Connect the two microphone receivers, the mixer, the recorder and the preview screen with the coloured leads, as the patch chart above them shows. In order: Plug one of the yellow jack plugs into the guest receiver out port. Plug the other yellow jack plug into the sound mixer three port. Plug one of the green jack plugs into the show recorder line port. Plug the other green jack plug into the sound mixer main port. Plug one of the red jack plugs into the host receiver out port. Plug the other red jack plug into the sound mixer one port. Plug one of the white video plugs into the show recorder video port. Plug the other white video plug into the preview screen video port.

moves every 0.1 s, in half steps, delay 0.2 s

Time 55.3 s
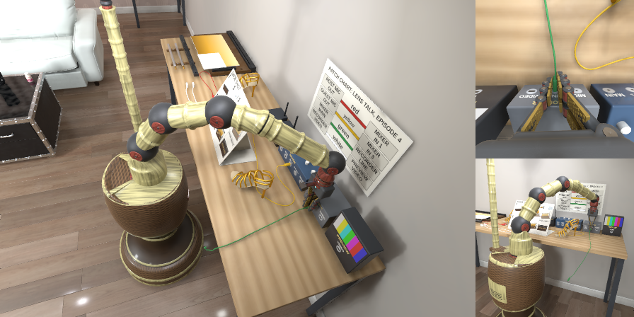C549 R599735391500600498466502594010e500640418

hold
hold
hold
hold
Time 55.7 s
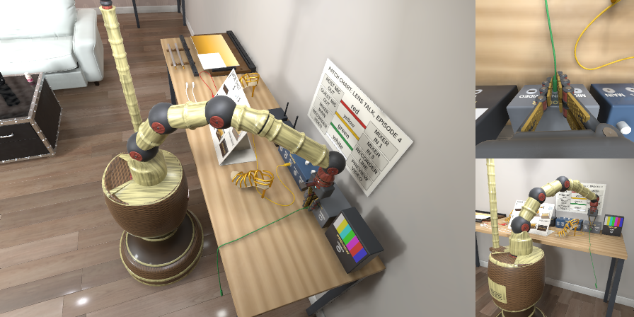C549 R599735391500600498466502594010e500640418

hold
hold
hold
hold
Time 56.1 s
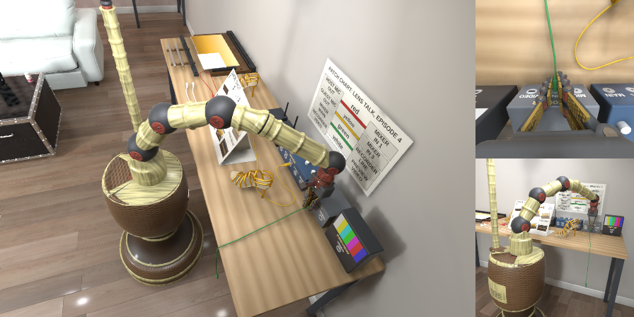C549 R599735391500600498466502594010e500640418

hold
hold
hold
hold
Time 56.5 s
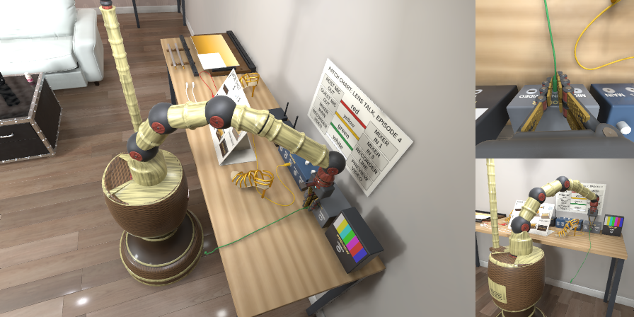C549 R599735391500600498466502594010e500640418

hold
hold
hold
hold
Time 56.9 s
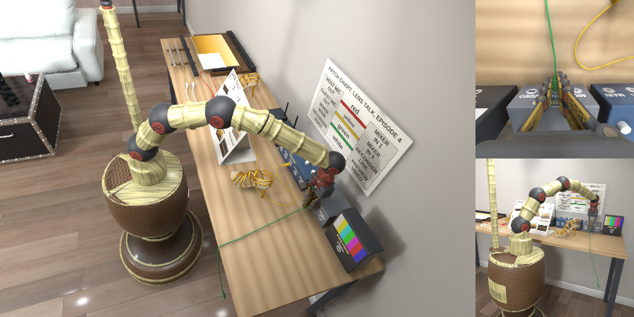C549 R599735391500600498466502594010e500640418

hold
hold
hold
hold
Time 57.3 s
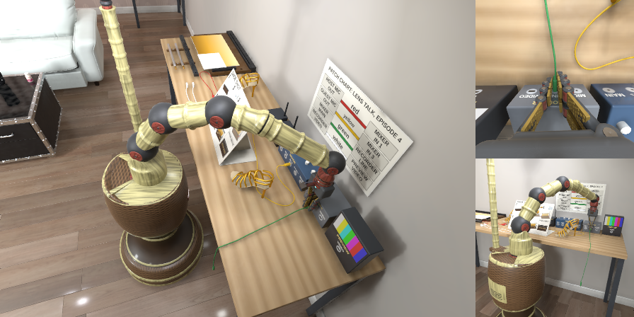C549 R599735391500600498466502594010e500640418

hold
hold
hold
hold
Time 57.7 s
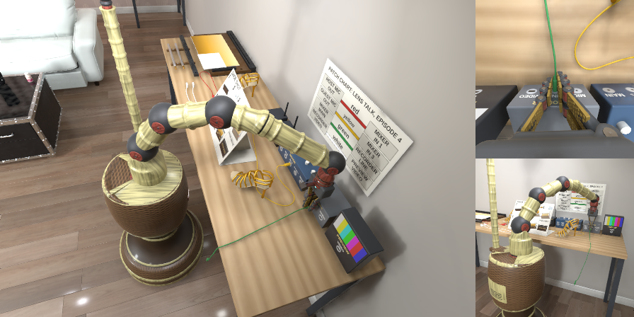C549 R599735391500600498466502594010e500640418

hold
hold
hold
hold
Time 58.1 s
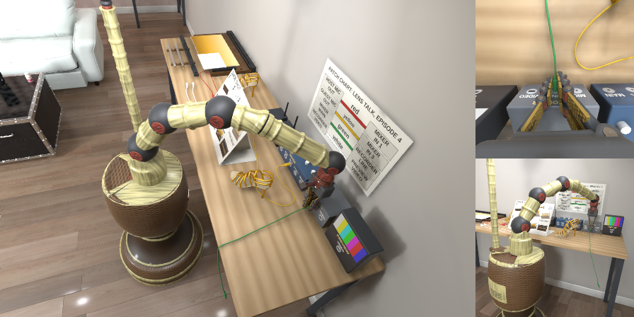C549 R599735391500600498466502594010e500640418

hold
hold
hold
hold
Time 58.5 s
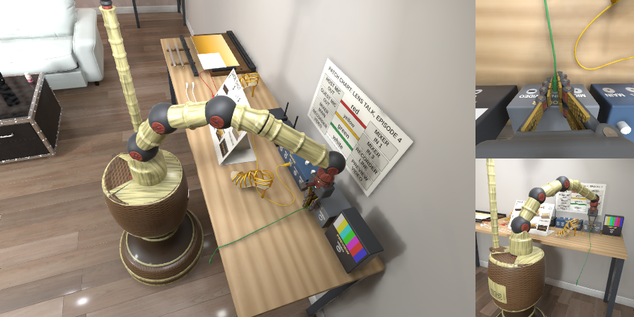C549 R599735391500600498466502594010e500640418

hold
hold
hold
hold
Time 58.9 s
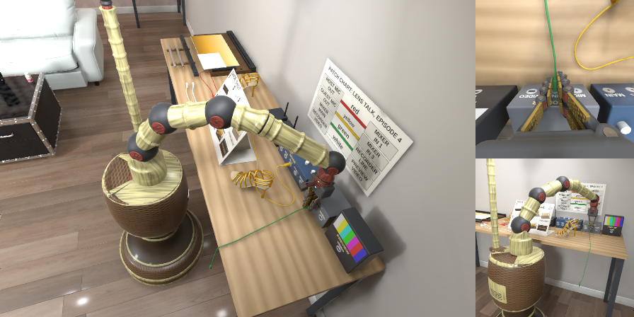C549 R599735391500600498466502594010e500640418

hold
hold
hold
hold
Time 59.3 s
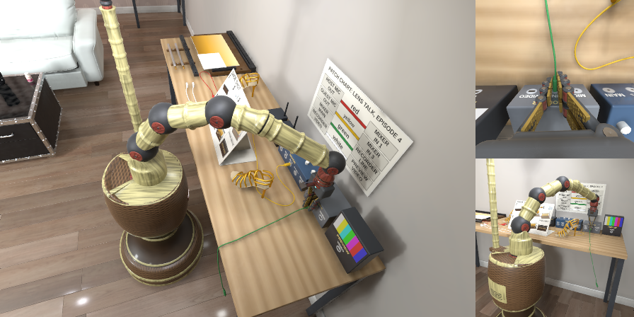C549 R599735391500600498466502594010e500640418

hold
hold
hold
hold
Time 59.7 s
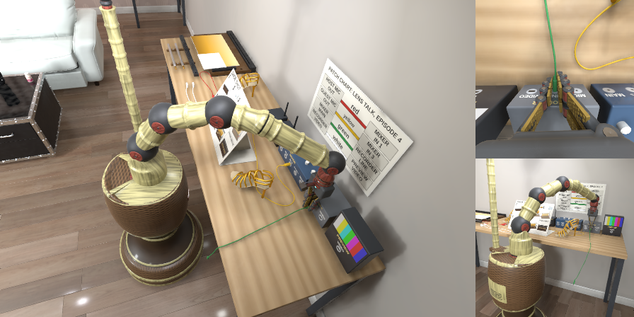C549 R599735391500600498466502594010e500640418

hold
hold
hold
hold
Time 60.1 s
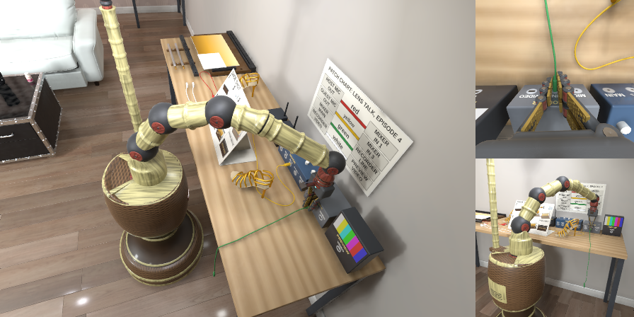C549 R599735391500600498466502594010e500640418

hold
hold
hold
hold
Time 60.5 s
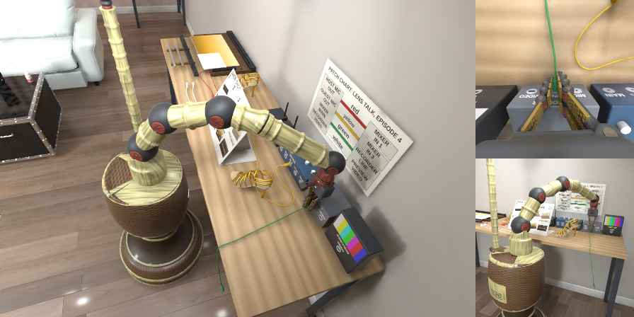C549 R599735391500600498466502594010e500640418

hold
hold
hold
hold
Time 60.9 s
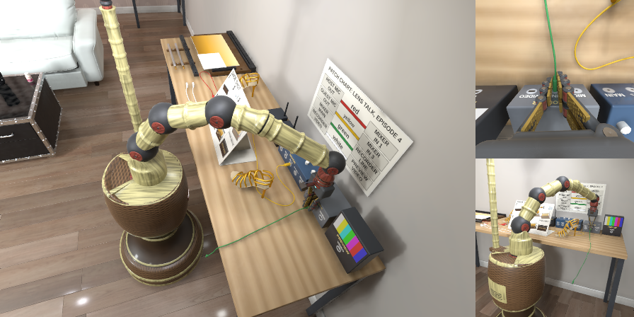C549 R599735391500600498466502594010e500640418

hold
hold
hold
hold
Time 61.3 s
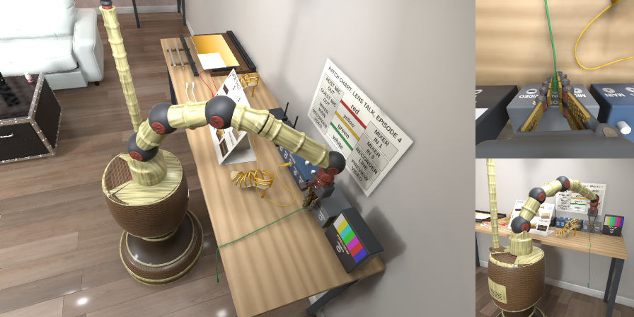C549 R599735391500600498466502594010e500640418

hold
hold
hold
hold
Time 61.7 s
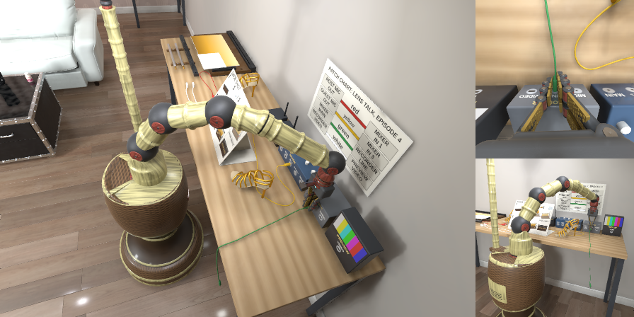C549 R599735391500600498466502594010e500640418

hold
hold
hold
hold
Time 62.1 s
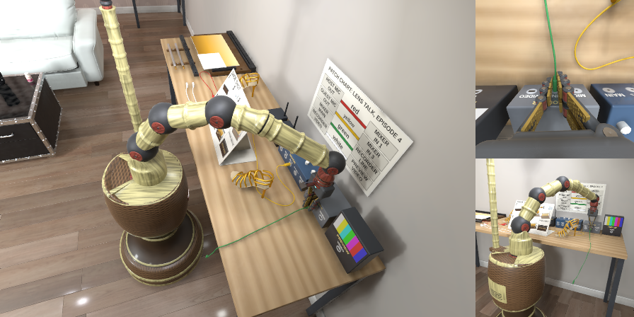C549 R599735391500600498466502594010e500640418

hold
hold
hold
hold
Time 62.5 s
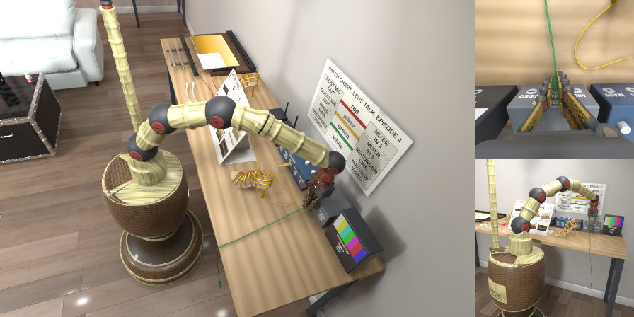C549 R599735391500600498466502594010e500640418

hold
hold
hold
hold
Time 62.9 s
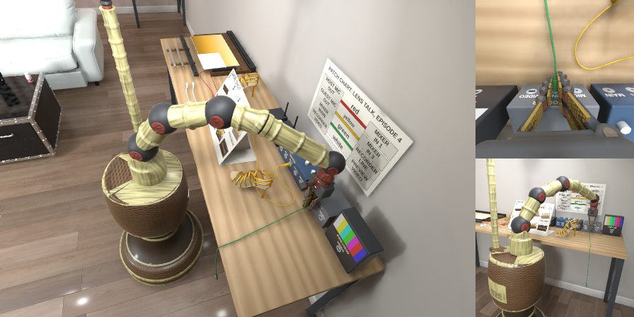C549 R599735391500600498466502594010e500640418

hold
hold
hold
hold
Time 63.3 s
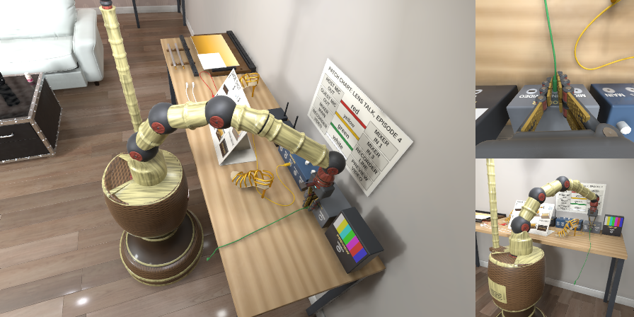C549 R599735391500600498466502594010e500640418

hold
hold
hold
hold
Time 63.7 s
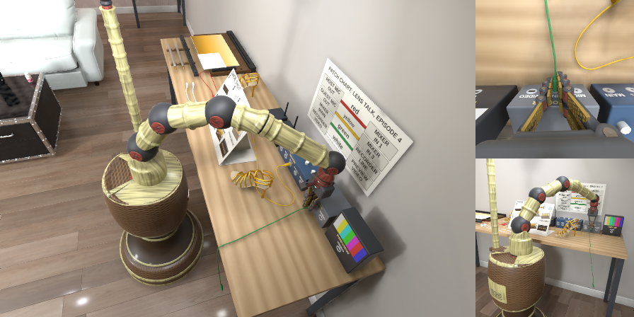C549 R599735391500600498466502594010e500640418

hold
hold
hold
hold
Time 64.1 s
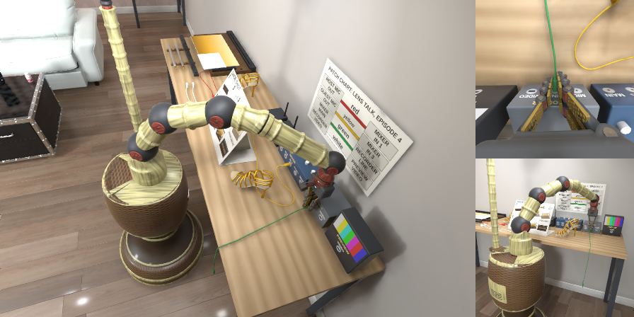C549 R599735391500600498466502594010e500640418

hold
hold
hold
hold
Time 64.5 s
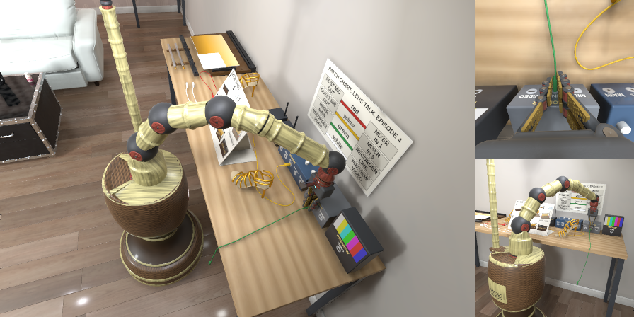C549 R599735391500600498466502594010e500640418

hold
hold
hold
hold
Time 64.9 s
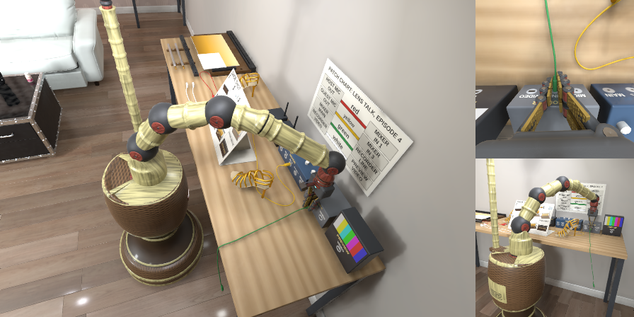C549 R599735391500600498466502594010e500640418

hold
hold
hold
hold
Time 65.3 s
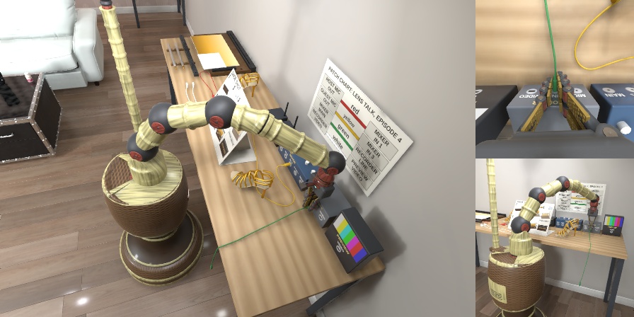C549 R599735391500600498466502594010e500640418

hold
hold
hold
hold
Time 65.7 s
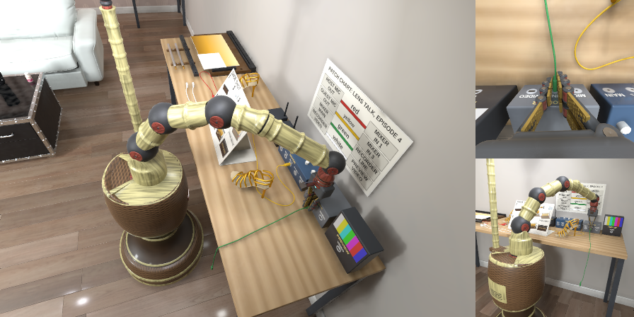C549 R599735391500600498466502594010e500640418

hold
hold
hold
hold
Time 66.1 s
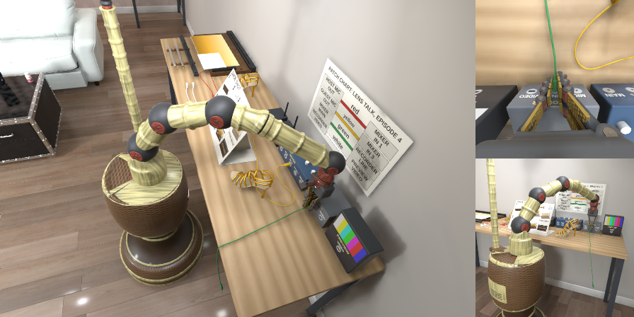C549 R599735391500600498466502594010e500640418

hold
hold
hold
hold
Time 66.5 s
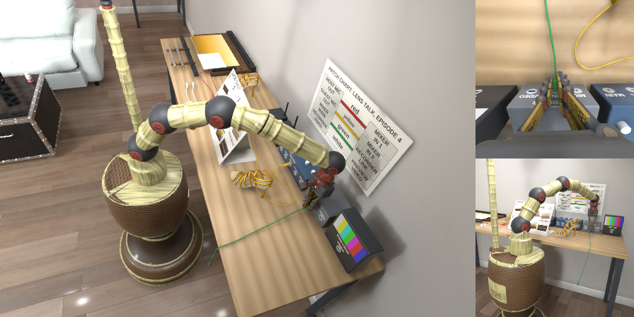C549 R599735391500600498466502594010e500640418

hold
hold
R496496502500500500500
hold
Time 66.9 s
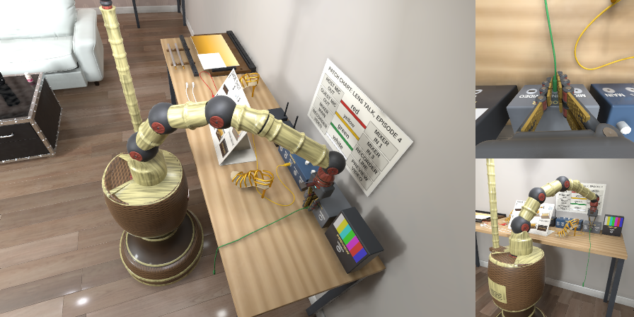C549 R599735391500600498466502594010e500640418

hold
hold
R498496502
hold
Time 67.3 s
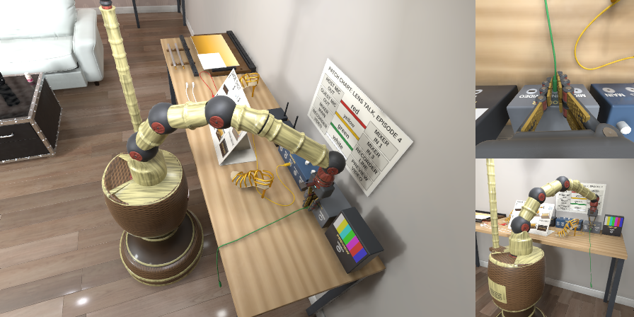C549 R599735391500600498466502594010e500640418

hold
hold
R498496502500500500522
hold
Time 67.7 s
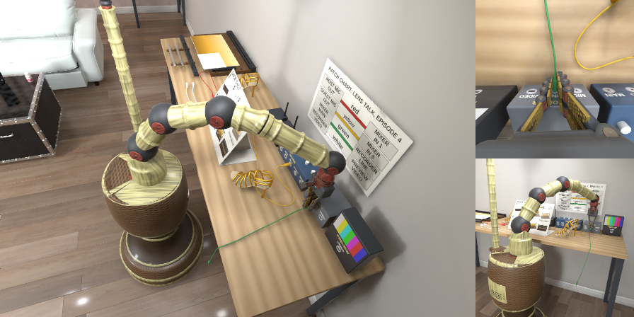C549 R599735391500600498466502594010e500640418

hold
hold
hold
hold
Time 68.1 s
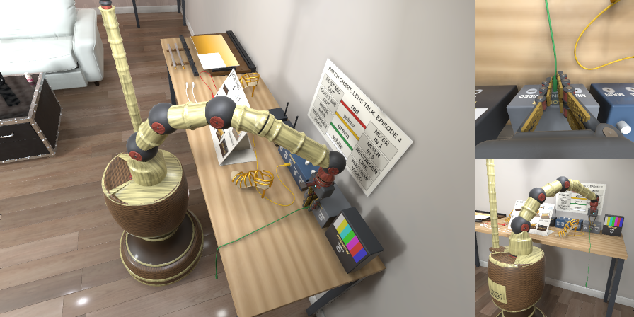C549 R600735391500600498466502594016e501641418

hold
hold
hold
hold
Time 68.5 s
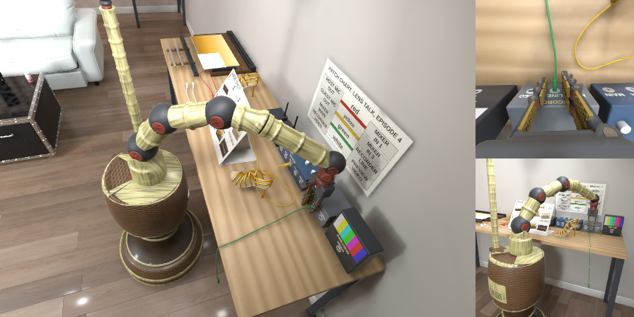C549 R600735391500600499466501594032e501640418

hold
hold
R496496502
R494494500
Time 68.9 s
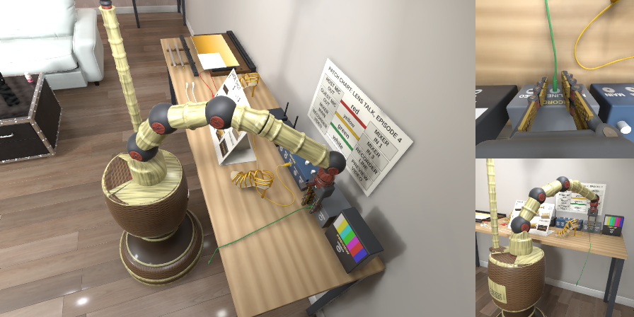C549 R599735391500600499466501594032e501640418

R492490500
R492480498500502500500
R490470499500504498500
R484460493500508496500
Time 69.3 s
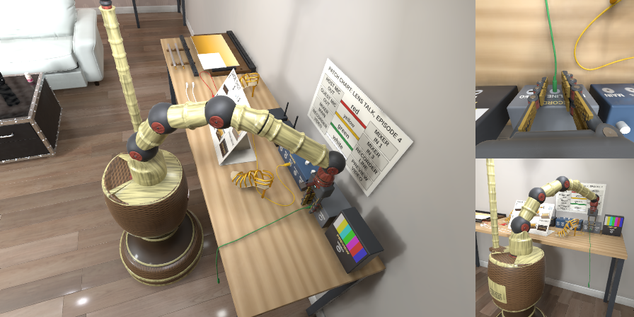C549 R599735391500600499466501594032e500639418

R469454488498514494500
R453452476497520488500
R438456469495528482500
R424462458493536476500
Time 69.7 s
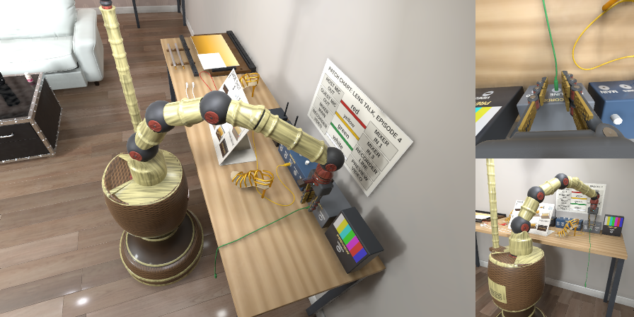C549 R594727389504600498473503596032e491631418

R413470455493540472500
R407478451494542470500
R405484451498542468500
R405490449500544468500
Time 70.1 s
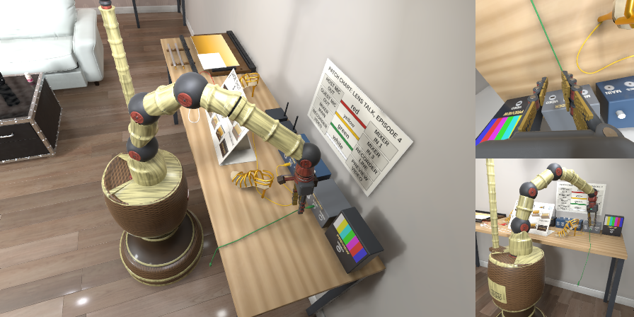C549 R578721380521597490500510599032e468618421

R403492451502544470500
R401494453506544470500
R401496455510544469500
R399500455514542471500
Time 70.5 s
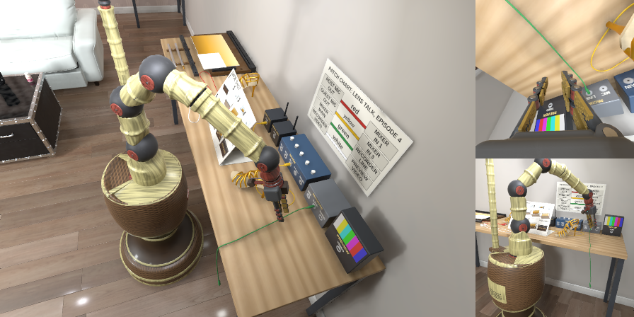C549 R559719370539590482533505594032e445611425

R400502457516542471500
R400504459521542473500
R400506463523542473500
R498498502500500500500
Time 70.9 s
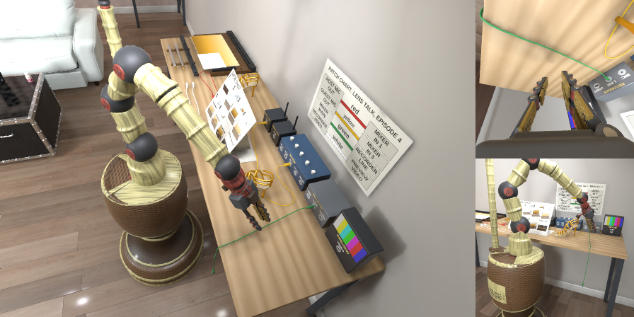C549 R541720362551583478556487582032e432610430

R539494518
hold
hold
hold
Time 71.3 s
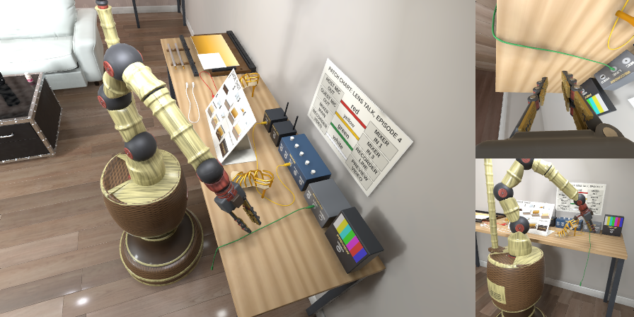C549 R535720360554581477561480577032e429611432

hold
hold
hold
hold
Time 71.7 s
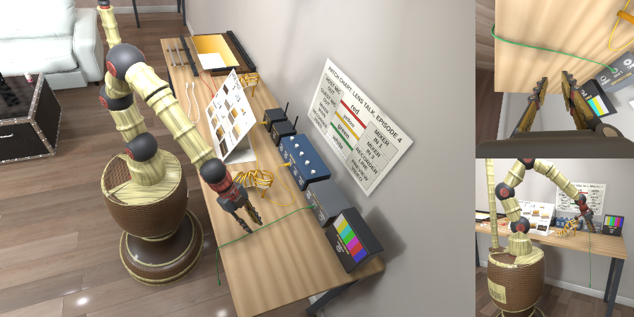C549 R535720360554581477561481577032e429611432

hold
hold
hold
hold
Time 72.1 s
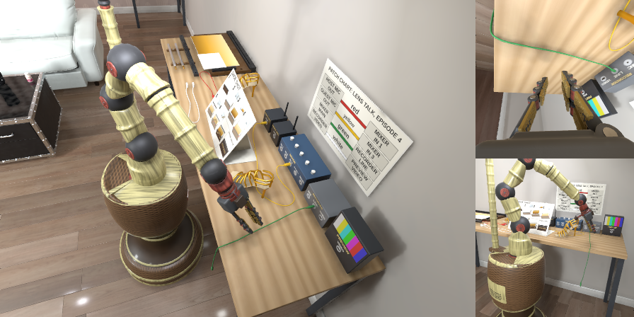C549 R536720360554581477561481577032e429611432

hold
hold
hold
hold
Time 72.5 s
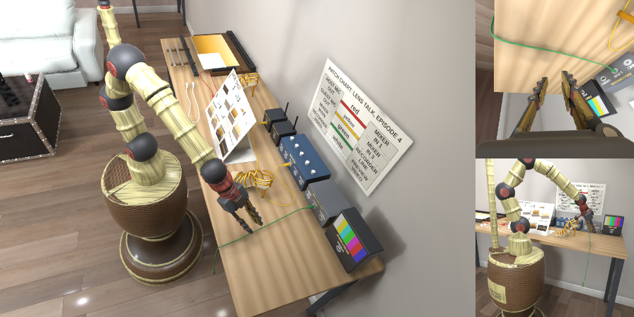C549 R536720360554581477561481577032e429611432

hold
hold
hold
hold
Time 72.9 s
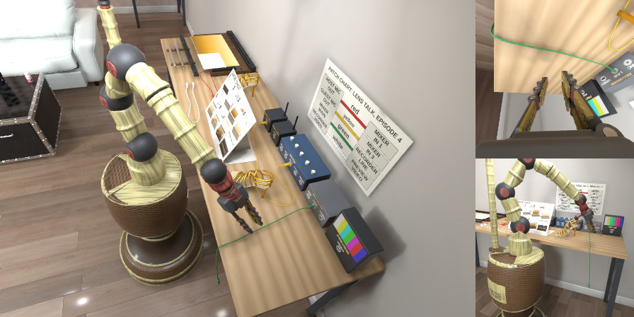C549 R536720360554581477561481577032e429611432

hold
hold
hold
hold
